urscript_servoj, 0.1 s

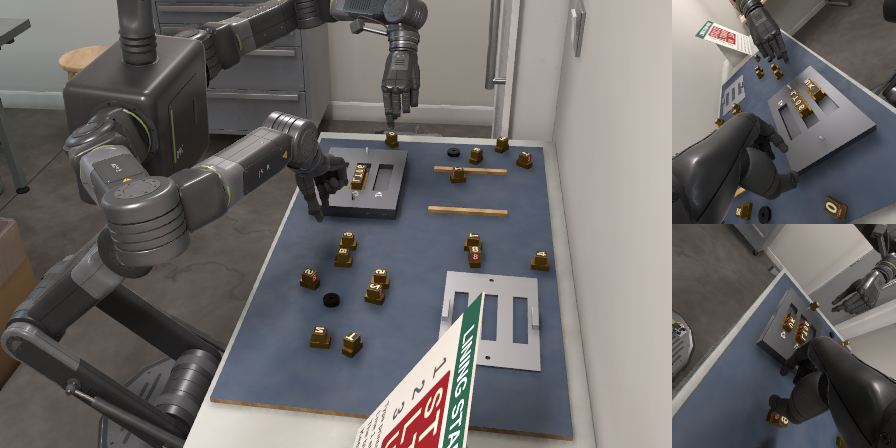R joints 112 55 -101 127 103 -49 -22, 375 -99 953, 17 -1 -99, 4 100 0, 17, tips 15 24 124, 16 70 125, 6 43 74, -10 40 66, -21 39 59. L joints 106 57 -91 94 126 -75 -55, 468 216 987, 0 0 -100, 0 100 0, 17, tips 15 -25 124, 16 -69 125, 6 -44 74, -10 -40 66, -21 -39 60. Torso joints 233. Base. Camera 639 -1217 1670, -18 82 -55, 98 18 -5
servoj([1.9566, 0.9662, -1.7601, 2.2184, 1.7967, -0.8523, -0.3801]) # right
rq_move(210) # right
set_thumb([0.015, 0.024, 0.124]) # right
set_index([0.016, 0.070, 0.125]) # right
set_middle([0.006, 0.043, 0.074]) # right
set_ring([-0.010, 0.040, 0.066]) # right
set_little([-0.021, 0.039, 0.059]) # right
servoj([1.8466, 0.9914, -1.5914, 1.6380, 2.1971, -1.3013, -0.9637]) # left
rq_move(210) # left
set_thumb([0.015, -0.025, 0.124]) # left
set_index([0.016, -0.069, 0.125]) # left
set_middle([0.006, -0.044, 0.074]) # left
set_ring([-0.010, -0.040, 0.066]) # left
set_little([-0.021, -0.039, 0.060]) # left
set_torso([0.233])
set_base([0.000, 0.000, 0.0000])

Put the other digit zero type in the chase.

servoj([1.8734, 1.0057, -1.6803, 2.0736, 2.0964, -1.0459, -0.9066]) # right
set_thumb([0.015, 0.025, 0.124]) # right
set_index([0.015, 0.069, 0.125]) # right
set_little([-0.022, 0.039, 0.060]) # right
servoj([1.8512, 1.0083, -1.5929, 1.6542, 2.1872, -1.2867, -0.9313]) # left
rq_move(211) # left
set_index([0.015, -0.069, 0.125]) # left
set_base([0.000, 0.000, 0.0002])
